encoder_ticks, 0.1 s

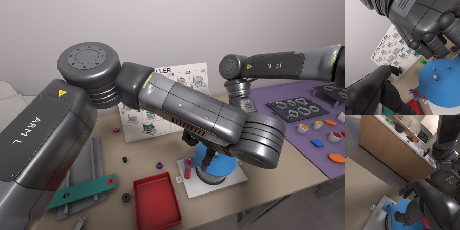R joints 119 22 -128 82 -43 106 25, 414 -195 178, -3 -2 -100, -94 -34 3, 42, tips 15 18 124, 24 75 125, 6 75 126, -10 40 66, -21 39 59. L joints 108 -6 -97 106 78 -115 123, 354 -42 180, 2 27 -96, -93 -36 -12, 96, tips 15 12 123, 24 -106 124, 6 -106 125, -10 -40 66, -21 -39 60. Torso joints 328. Base. Camera 86 5 547, 75 6 -66, 8 -100 0
3402,2301,592,2975,1558,3255,2329,42,15,18,124,24,75,125,6,75,126,-10,40,66,-21,39,59,3276,1981,948,3253,2934,734,3452,96,15,12,123,24,-106,124,6,-106,125,-10,-40,66,-21,-39,60,328,0,0,2048

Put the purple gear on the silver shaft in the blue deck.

3407,2298,598,2980,1546,3266,2306,42,15,19,124,24,75,125,6,76,126,-10,40,66,-21,40,59,3273,1994,945,3271,2922,746,3445,96,15,8,124,23,-103,125,6,-105,125,-10,-40,66,-21,-39,60,328,0,0,2048
